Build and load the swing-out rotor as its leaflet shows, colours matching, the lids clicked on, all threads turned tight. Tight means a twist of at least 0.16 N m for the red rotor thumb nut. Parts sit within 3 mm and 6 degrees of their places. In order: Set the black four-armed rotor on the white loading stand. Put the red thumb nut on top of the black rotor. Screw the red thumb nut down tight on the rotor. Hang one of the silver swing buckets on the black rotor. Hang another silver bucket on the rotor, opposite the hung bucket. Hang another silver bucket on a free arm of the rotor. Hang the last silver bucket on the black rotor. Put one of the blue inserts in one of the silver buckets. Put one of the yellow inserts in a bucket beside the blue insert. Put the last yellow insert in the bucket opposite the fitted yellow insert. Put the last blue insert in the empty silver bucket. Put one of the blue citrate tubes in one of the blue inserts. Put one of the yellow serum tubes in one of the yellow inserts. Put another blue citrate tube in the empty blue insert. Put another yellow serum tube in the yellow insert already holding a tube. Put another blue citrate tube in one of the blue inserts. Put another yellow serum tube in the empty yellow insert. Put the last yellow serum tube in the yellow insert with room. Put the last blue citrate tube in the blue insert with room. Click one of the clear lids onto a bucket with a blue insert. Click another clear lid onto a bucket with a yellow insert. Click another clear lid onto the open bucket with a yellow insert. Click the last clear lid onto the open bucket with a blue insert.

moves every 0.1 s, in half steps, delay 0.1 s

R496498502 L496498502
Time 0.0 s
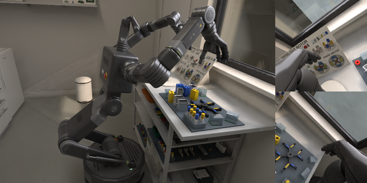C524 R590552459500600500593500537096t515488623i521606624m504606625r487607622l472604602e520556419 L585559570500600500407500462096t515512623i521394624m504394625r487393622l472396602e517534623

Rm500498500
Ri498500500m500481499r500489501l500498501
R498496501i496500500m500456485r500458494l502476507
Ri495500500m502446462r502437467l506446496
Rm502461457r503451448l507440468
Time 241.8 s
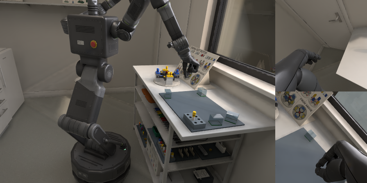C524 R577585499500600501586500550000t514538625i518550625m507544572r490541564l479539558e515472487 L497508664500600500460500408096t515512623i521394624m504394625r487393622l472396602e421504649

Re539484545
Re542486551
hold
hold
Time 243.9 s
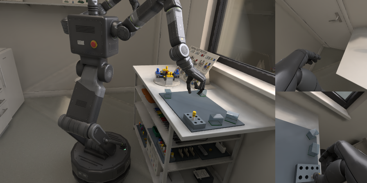C524 R577596451499600501595501470017t515525624i515569625m507544574r490541566l479539559e539486495 L497508664500600500460500408096t515512623i521394624m504394625r487393622l472396602e421504649

R498562465497520499500t500501500
R500538487498510501500
R498516501
R497504504
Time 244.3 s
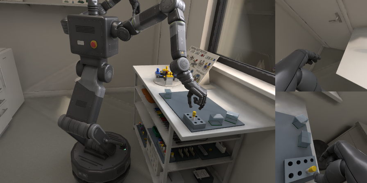C524 R577607444500600500591500458016t515526624i515569625m507544574r490541566l479539559e543495492 L497508664500600500460500408096t515512623i521394624m504394625r487393622l472396602e421504649

hold
hold
hold
hold
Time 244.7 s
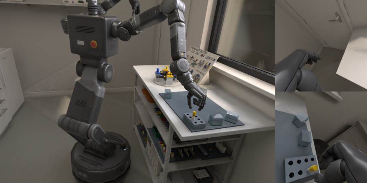C524 R577608444500600500591500458015t515526624i515569625m507544574r490541566l479539559e543495493 L497508664500600500460500408096t515512623i521394624m504394625r487393622l472396602e421504649

R499500503
R499504503
R499510503
R499516503t500501501
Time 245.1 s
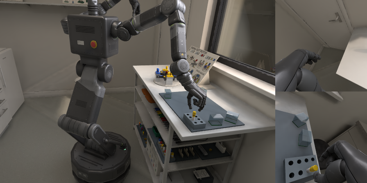C524 R577609444500600500591500458015t515526624i515569625m507544574r490541566l479539559e544496492 L497508664500600500460500408096t515512623i521394624m504394625r487393622l472396602e421504649

R499522503t500503501i499498501
R499522503t500504500
R498514501t500506500i500496500
R499508503t500505500i501494500
